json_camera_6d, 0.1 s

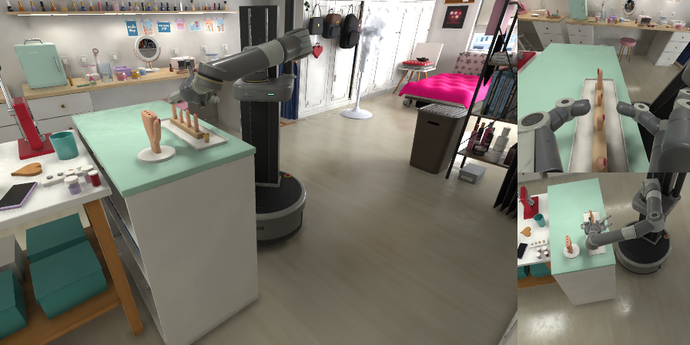R -284 -288 1118, -49 3 87, 83 -30 48, 41, tips 0 -33 158, 30 123 158, 0 31 160, -30 124 157. Camera 1238, -2 -88 -48
{"arm": {"position": [-0.284, -0.288, 1.118], "rotation": [-0.276, -0.953, -0.125, 0.826, -0.302, 0.476], "gripper": 0.041, "thumb": [0.000, -0.033, 0.158], "index": [0.030, 0.123, 0.158], "middle": [0.000, 0.031, 0.160], "ring": [-0.030, 0.124, 0.157]}}

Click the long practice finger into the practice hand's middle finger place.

{"arm": {"position": [-0.283, -0.290, 1.117], "rotation": [-0.273, -0.953, -0.129, 0.828, -0.301, 0.472], "gripper": 0.041, "thumb": [0.000, -0.033, 0.158], "index": [0.030, 0.125, 0.156], "middle": [0.000, 0.031, 0.160], "ring": [-0.030, 0.124, 0.157]}}
